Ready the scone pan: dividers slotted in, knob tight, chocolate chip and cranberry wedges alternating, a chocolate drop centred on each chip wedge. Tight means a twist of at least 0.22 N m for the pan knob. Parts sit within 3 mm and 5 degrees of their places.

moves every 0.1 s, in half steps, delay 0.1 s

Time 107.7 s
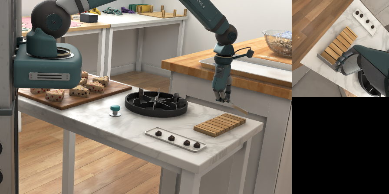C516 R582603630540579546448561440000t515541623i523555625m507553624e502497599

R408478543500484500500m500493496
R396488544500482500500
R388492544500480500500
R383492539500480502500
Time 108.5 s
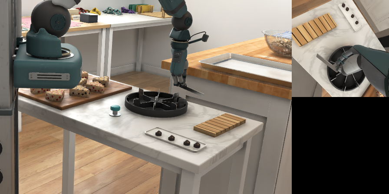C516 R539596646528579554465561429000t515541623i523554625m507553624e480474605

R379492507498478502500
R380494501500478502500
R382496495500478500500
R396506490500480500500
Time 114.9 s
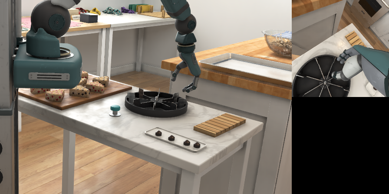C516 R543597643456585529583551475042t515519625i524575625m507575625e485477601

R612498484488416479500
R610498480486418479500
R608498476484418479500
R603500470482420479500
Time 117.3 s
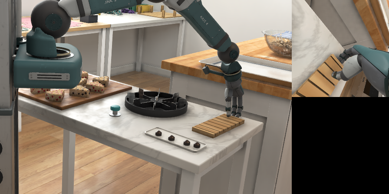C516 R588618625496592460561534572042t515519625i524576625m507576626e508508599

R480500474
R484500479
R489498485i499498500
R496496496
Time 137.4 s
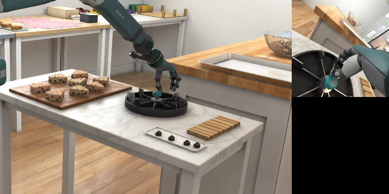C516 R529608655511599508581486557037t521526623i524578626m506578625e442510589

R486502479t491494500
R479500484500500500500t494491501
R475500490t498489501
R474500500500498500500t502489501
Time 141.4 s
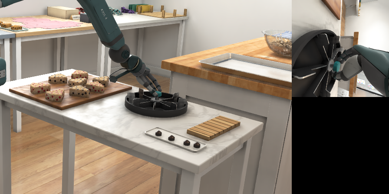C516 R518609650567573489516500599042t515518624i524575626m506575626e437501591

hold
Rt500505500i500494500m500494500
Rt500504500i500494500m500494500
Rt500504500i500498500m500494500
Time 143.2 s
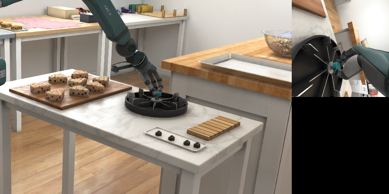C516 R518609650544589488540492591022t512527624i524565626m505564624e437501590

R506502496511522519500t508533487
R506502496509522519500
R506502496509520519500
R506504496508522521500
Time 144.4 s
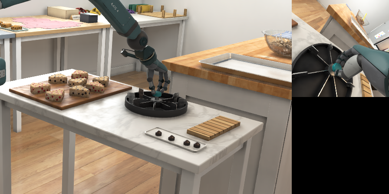C516 R519608650504600498578498563022t510527624i524563625m506565625e440503588

Rt505525490i498486495m500483493
Rt506526489
R500514494498498500500t506526490
R498516496492486493500t504517495i499494498m500490496
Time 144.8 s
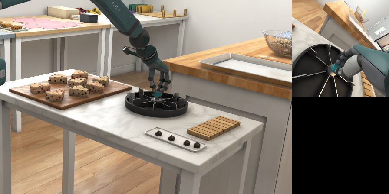C516 R519607650502600499579500561015t513532623i523560625m506564625e440504588

R498516496485474489500t503499500i500506500m500502499
R496516498483470487500t502486501i501514501m500511500
R496516498483472487500t500483501i501516501m500513500
R498514498489480491500t500480502i500516501
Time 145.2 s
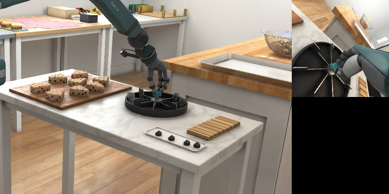C516 R519607650510599491569500573023t516531622i524568625m506570625e439503589

Rt500485501i500507500m500504500
R500498502500498498500t500497500i500501500
R500498502t500502500i500498500
R500500502498496498500t500504500i500499500
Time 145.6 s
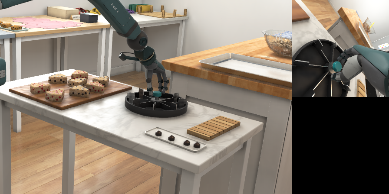C516 R519609649514598488564500577048t515514624i524578625m506577625e439504589

R498502500491480485500t500508500i500498500m500497500
R494502502484462471500t500501500i500499500m500499500
R490502501481452460500t500507499i499495499m500496499
R490504501479454462500t500499500i500499500m500501500
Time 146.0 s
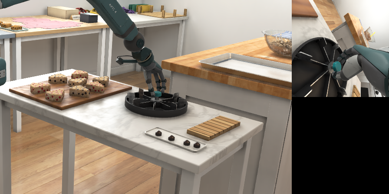C516 R519609650530594485549499587041t515519624i524576625m506575625e439503589

R496502500486470475500m500501500
hold
hold
R500500500
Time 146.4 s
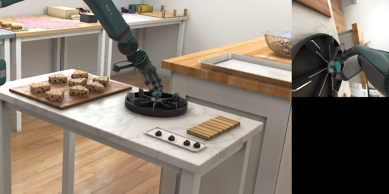C516 R519609650546587484533500594041t515519624i524575625m506576625e437501590

Rt500504500i500495500m500495500
hold
Rt500504500i500495500
Rt500504500i500495500m500495500
Rt500504500i500495500m500496500
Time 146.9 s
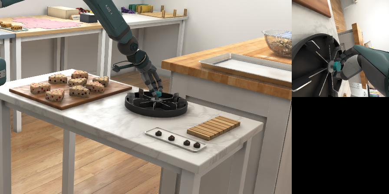C516 R519609650546587484533500594033t516523624i524570625m506571625e437501590

Ri500495500m500495500
Rt500501500i500500499m500495500
Rt500506499i499496499m500498499
Rt501519495i498490497m500493497
Rt502529490i498484495m499488494
R500500500500502502500
R502500500503508508500t503528490i498484495m499486495
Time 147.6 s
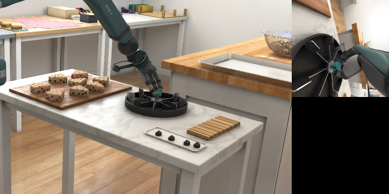C516 R519609650546587484533500594025t515527624i524567625m506567625e437501590

R504498498509516513500
R504498498511522517500t504529489i497484495
R504498498511524519500t505532488i497483495m500485494
R506498498511524519500
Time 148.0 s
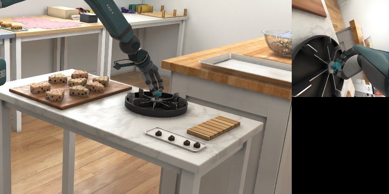C516 R518609650537592484542499591024t513527624i524566625m505566625e438502590

R506498496511524517500t507532487
R506498496511524517500t509532487
R506498496511524519500
R506498496511526519500
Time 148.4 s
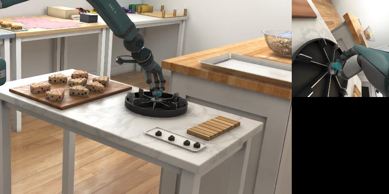C516 R519609650523596487556498583023t510527624i524564625m506566624e439503589

R506498494509524517500t512533487
R504500494505516510500
hold
hold
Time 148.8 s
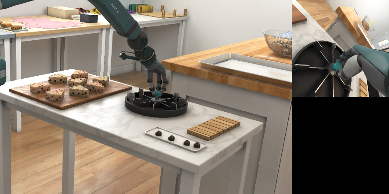C516 R519609650510599490568500573023t510527624i524563625m506567624e439504589

R504500494504508504500t514532487
R504500494508514507500
R504500494506512506500
hold
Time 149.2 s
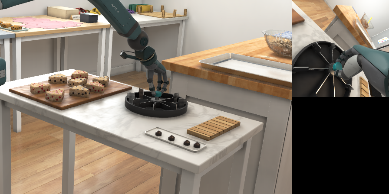C516 R519609650508599492571500570023t510527624i524563625m506567624e440504589

Rt515533487m499484494
hold
R502500494500500500500t512525492i498489497m499488496
R502500496494488494500t504509498i499496499m500496499
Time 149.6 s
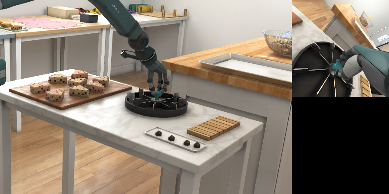C516 R519609650507600493572500569023t510527624i524563625m506567624e440504589

R500502498487476487500t499499500i500501500m500501500
R498502498485470483500t499497500i500503500m501503500
R498502498487472483500t499495500i500505500m500505500
R500502498493484489500t501490500i500512500m501512500
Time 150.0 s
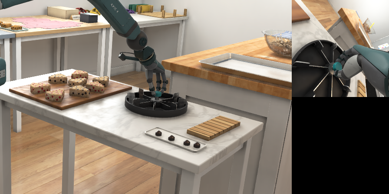C516 R519609650516598487562500579027t511525624i525566625m506568625e439504589

R500500498496494496500t503492500i499512499m500510500
Rt504495500i499508499m500504500
R500500500t503499500i499501500m500499500
R500500500500498498500t502502500i500498500m500497500
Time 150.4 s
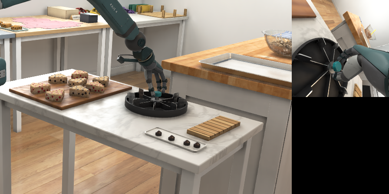C516 R519609649522596485555500583047t513517624i524578625m506579625e439503589

R498502502495486488500t501507500m500499500
R494502502490472477500t501501500i500498500m500499500
R492502499484466471500t501506499i500498500m500498500
R494502500486468473500t500498500i500499500m500499500
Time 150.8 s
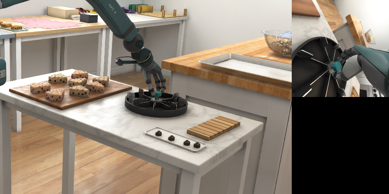C516 R519609650531594484547499588040t515521624i524576625m506576625e438502590

R496500500491480481500
R498500500497492492500
hold
hold
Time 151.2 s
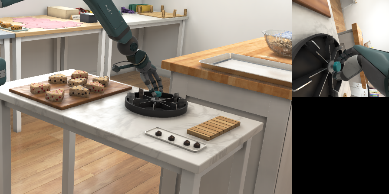C516 R518609650546587484533500594041t515519624i524575625m506575625e437501590

Rt500504500i500496500m500496500
hold
Rt500504500m500496500
Rt500504500i500496500m500496500
Rm500496500
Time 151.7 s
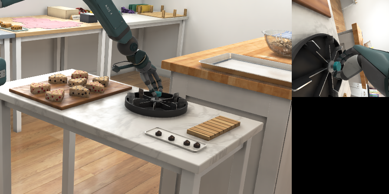C516 R518609650546587484533500594033t515523624i524571625m506571625e437501590

Rt500503500i500497500m500496500
Rt500503500i500499500m500496500
Rt500501500i500501500m500501500
Rt501511497i499495499m500495498
Rt502523493i498489497m500489496
R502500500500502502500t503532488i498484496m499484494
R502498500503508508500t503530489
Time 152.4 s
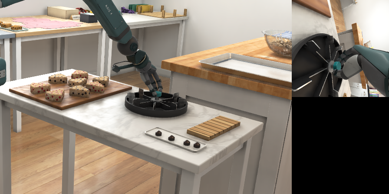C516 R518609650546587484533500594026t515527624i524568625m506568625e437501590

R504498500509516515500t503531488i498485496m499484494
R506498498511522517500
R506498498511524519500m500485494
R506498498511524519500t506531488
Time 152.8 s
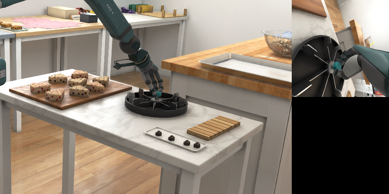C516 R518609650537592484542499591024t513527624i524566625m505567625e438502590

R506498496511524517500
R506498496511524517500t509532487
R506498496511524517500
R506498496511526519500
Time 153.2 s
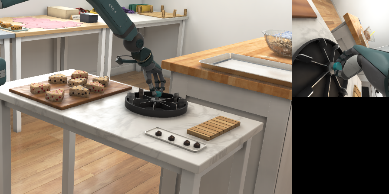C516 R519609650523596487556498583024t510527624i523565625m506567624e439503589

R506498496509524517500
R506498496505516510500t512532487
hold
hold
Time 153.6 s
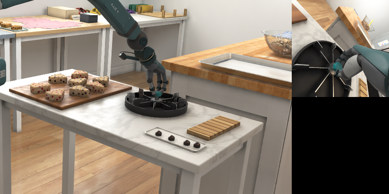C516 R519609650511599490568500574023t509527624i524564625m506567624e439504589

R504500494504508504500t513532487
R504500494508514507500
R504500494506512506500t514532487
hold
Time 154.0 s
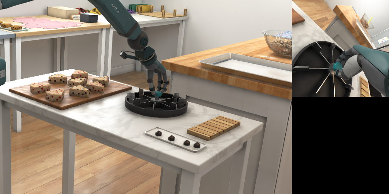C516 R519609650508599492571500570023t509528624i524564625m506567624e440504589

hold
R502500496494488494500t512524492i498491497m500488496
R500500498487474485500t504509498i499497499m500496499
R500502498485470483500t499499500i500501500m500501500
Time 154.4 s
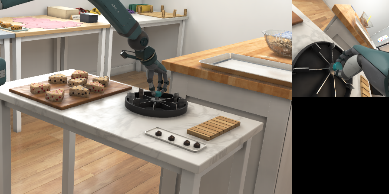C516 R519609650509599492570500571023t510528624i524564625m506567624e439504589

R498502498487474483500t498497500i500503500m500503500
R500498498491482489500t498496500i500504500m500505500
R500492498t501489500i500511500m500511500
R500478500t503491500i499511500m500508500
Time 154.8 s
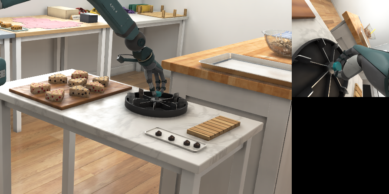C516 R519609650522596485556500583030t510524624i524568625m506570625e439503589

R500466500t504495500i500506500m500503500
R500472500
Rt502501500
hold
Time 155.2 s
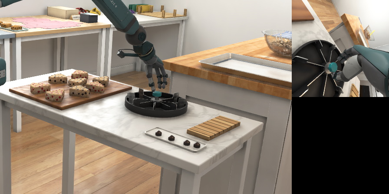C516 R519604650522596485555500583045t514517624i524577625m506577625e438500589

hold
R500510500504506502500
R502522500506512506500t501505500i499498500m500498500
R502530500505514508500t501500500i500501500m500501500
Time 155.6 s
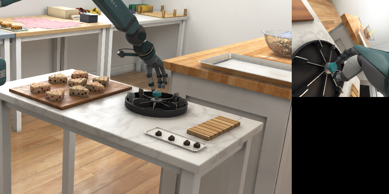C516 R519605650520597486557500582044t515517624i524577625m506576625e438501589

R502528500505512508500t501507499i499497500m500497500
R500516500504508504500t500499500i500499500m500500501
hold
hold
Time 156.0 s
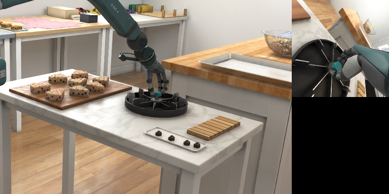C516 R519609650515598488563500578038t515522624i523575625m506574625e439504589

hold
Rt500504500i500496500m500494499
hold
hold
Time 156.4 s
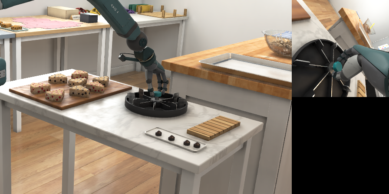C516 R519609650515598488563500578037t515521624i524573625m506573625e439504589

Rt500503500i500496500m500495500
Rt500503500
Rt500503500i500496500m500496500
Rt500503500i500496500m500501500
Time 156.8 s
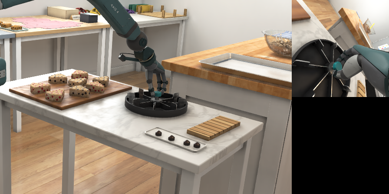C516 R519609650515598488563500578029t515524624i524568625m506568625e439504589

Rt500499500
Rt500506499i500499500m500496499
Rt501518495i499493498m500490497
Rt502520495i499492498m500489497
Rt502520494i499491497m500490496
R502500498504506504500t502521494i499490497m500489496
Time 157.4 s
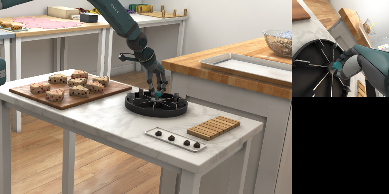C516 R519609650515598488563500578025t515527624i524567625m506567625e439504589

R502500498509518509500t502522493i498489497m499487495
R502500498515526511500
R504500496517530513500t503526492i498488497m499486495
R504500494517530513500t506529490i498487496m500484494
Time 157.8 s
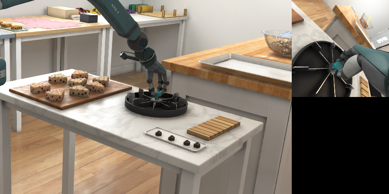C516 R519609650508599494572499569024t512527624i524566625m506567625e440504589

R504500494517530513500t508532487i498486495m500483493
R504500494517530513500
R504502494517530513500t511532488m498482493
R502502494513524511500t512532488
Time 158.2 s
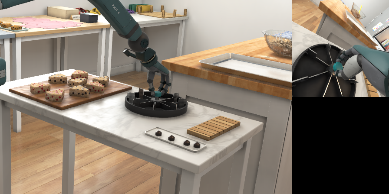C516 R519609650498600505585499552023t509527623i524564625m508568625e440504588

hold
Rt515532488
R502502496500502502500
Rt516532487
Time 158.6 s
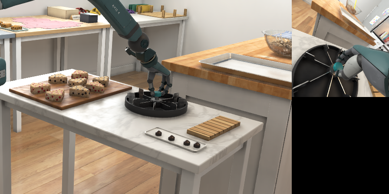C516 R519609650496599510589500546023t508528623i524564625m506568625e440504588

hold
R502502496504506502500
R502502494508514505500t516532487
R502502494510514505500
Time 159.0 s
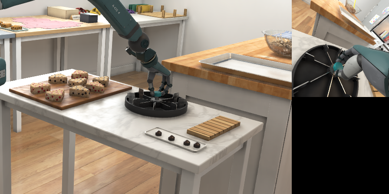C516 R519609650495599511590500544023t510528623i525564625m506568625e440504588

R502502494506510502500
hold
Ri497485495
hold
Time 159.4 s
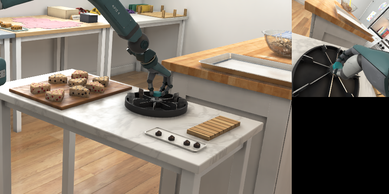C516 R519609649494599515592500539023t517528624i524565625m506567625e441504587

R500502498504506502500
R500502498508512505500
R500502496510514505500
hold
Rt508531487
